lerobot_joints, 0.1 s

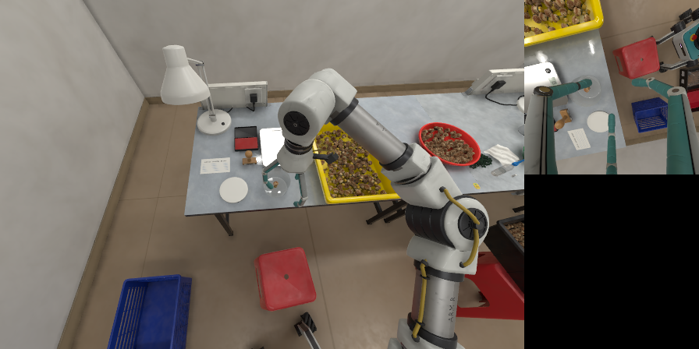R joints 157 38 -99 66 -69 114 96, 705 -219 176, -3 0 -100, -43 91 2, 89, tips 0 -50 200, 44 26 200, -44 26 200. Torso joints 16. Base. Camera 518 -36 696, 44 -22 -87, -45 -89 0
{"j1.pos": 157.2, "j2.pos": 37.6, "j3.pos": -98.8, "j4.pos": 66.3, "j5.pos": -68.6, "j6.pos": 113.9, "j7.pos": 95.8, "grip.pos": 51, "thumb_x.pos": 0.0, "thumb_y.pos": -50.2, "thumb_z.pos": 199.8, "index_x.pos": 44.4, "index_y.pos": 25.7, "index_z.pos": 199.8, "middle_x.pos": -44.4, "middle_y.pos": 25.7, "middle_z.pos": 199.8, "t1.pos": 15.8, "forward.pos": 0.0, "left.pos": 0.0, "turn_left.pos": 0.0}

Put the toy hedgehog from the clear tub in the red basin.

{"j1.pos": 153.5, "j2.pos": 34.3, "j3.pos": -99.5, "j4.pos": 57.5, "j5.pos": -73.0, "j6.pos": 110.9, "j7.pos": 81.2, "grip.pos": 39, "thumb_x.pos": 0.0, "thumb_y.pos": -38.1, "thumb_z.pos": 199.8, "index_x.pos": 34.4, "index_y.pos": 19.7, "index_z.pos": 199.8, "middle_x.pos": -34.4, "middle_y.pos": 19.7, "middle_z.pos": 199.8, "t1.pos": 15.8, "forward.pos": -0.1, "left.pos": 0.0, "turn_left.pos": 0.0}
